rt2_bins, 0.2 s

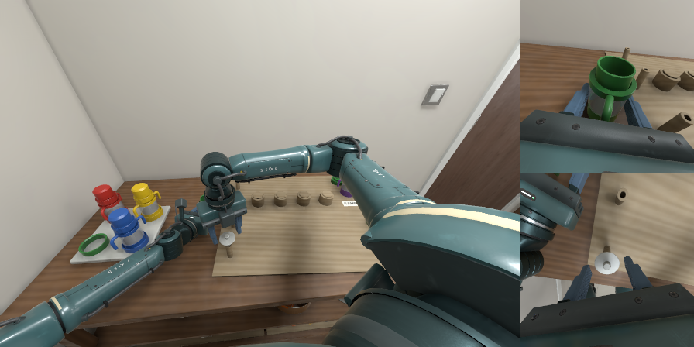R 405 -149 934, 0 0 -100, -12 -99 0, 58. L 596 -159 863, 63 -71 -31, -75 -66 -1, 57. Base. Head -35 34. Camera 102 -51 1339, 68 -47 -56, -57 -82 0

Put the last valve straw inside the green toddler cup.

0 128 128 124 127 127 128 190 128 128 128 128 128 128 145 128 128 128 128 128
